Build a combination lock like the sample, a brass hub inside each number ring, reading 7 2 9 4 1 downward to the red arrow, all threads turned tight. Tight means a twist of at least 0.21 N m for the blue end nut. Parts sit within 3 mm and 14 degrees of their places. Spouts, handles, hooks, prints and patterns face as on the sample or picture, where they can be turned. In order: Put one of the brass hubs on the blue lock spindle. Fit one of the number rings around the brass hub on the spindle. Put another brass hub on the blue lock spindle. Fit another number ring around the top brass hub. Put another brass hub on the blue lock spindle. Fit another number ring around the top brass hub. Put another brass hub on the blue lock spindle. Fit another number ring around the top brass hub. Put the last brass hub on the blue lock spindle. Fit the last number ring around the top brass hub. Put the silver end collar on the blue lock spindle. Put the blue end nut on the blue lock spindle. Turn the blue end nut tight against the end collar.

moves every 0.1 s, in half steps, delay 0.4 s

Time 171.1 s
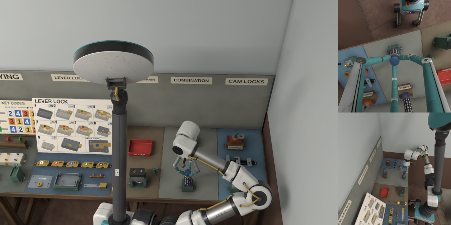C548 R509881502500600500449500586025t500481700i516509698m484509699e573834443

R497500499498654501500
R497500499500652500500e506516504
R497498499500652500500
R497500499500650500500
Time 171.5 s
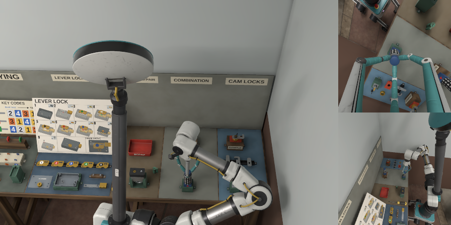C548 R509881502500600500529500596025t500481700i516510699m484509699e573834443

R497498499500634500500
R497498499500610500500
R497498499500572500500
hold
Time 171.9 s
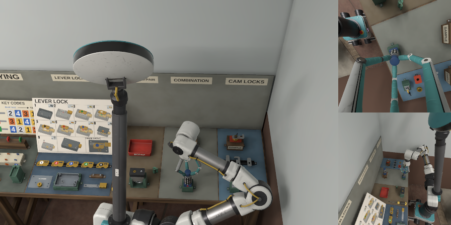C548 R509881502500600500590500544025t500481700i516510699m484509699e573834443

hold
hold
hold
hold
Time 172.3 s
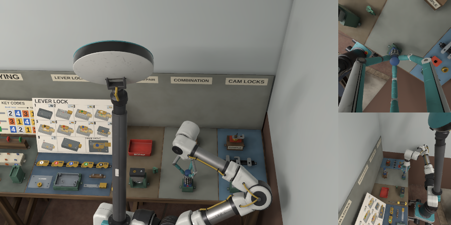C548 R509881502500600500600500497025t500481700i516510699m484509699e573833442

R497500499500494500500t500506498i492497498m507495498
R497500499500484500500t500502499i497499499m502498499
R497500499500458500500t500499500i501500500m499500500e506512499
R497500499501430502500t500499500i501501500m499501500
R496498497501394502500t500498500i502501500m499502500
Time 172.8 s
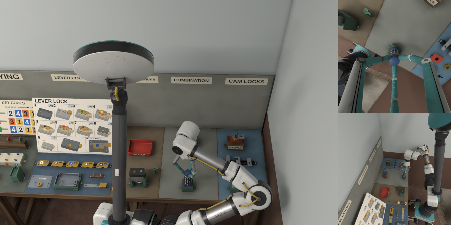C548 R509881502500600500600500496025t500481700i516510699m484509699e573833442

R496498497500366500500t500498500i502501500m499502500e511528513
R499498498500348500500t500497500i503501500m498502500
R497498499500340500500t500497500e508526516
R497498499500336500500
